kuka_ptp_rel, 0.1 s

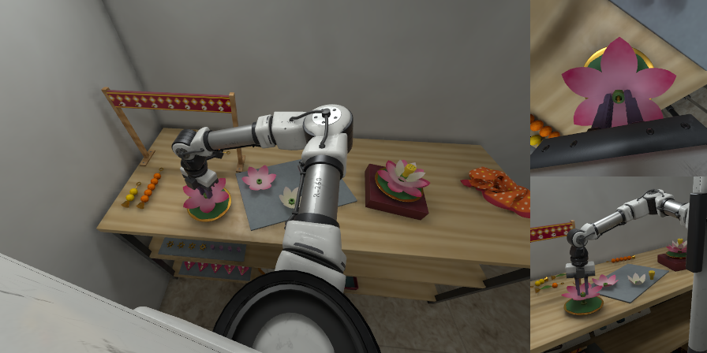R joints 5 99 -106 106 -85 72 -68, 579 348 73, 0 0 -100, -23 -97 0, 21. Torso joints 633. Base. Camera 243 23 661, 61 19 -77, 30 -95 0

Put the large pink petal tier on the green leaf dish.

PTP_REL {A1 -0.10, A2 -0.19, A3 -0.21, A4 -0.12, A5 -0.20, A6 -0.13, A7 0.01}
GRIP(0.0)
